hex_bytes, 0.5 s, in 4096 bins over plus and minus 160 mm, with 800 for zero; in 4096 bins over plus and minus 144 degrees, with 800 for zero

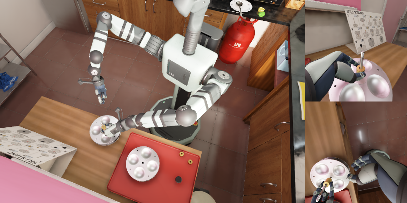R -296 905 509, 14 53 -84, -6 85 53, 20, tips 12 23 104, 20 56 105, 5 56 105, -9 34 55. L -272 954 370, -62 65 45, 59 0 81, 10, tips 14 -23 104, 13 -53 105, 6 -38 53, -8 -36 47. Base. Camera 1049, 0 87 49, 100 0 0

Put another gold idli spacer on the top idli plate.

800800800800800800C0180080080080080080080080080080080080076C800886800800800D657F68DE8367EC74083B800800800800800800800800800
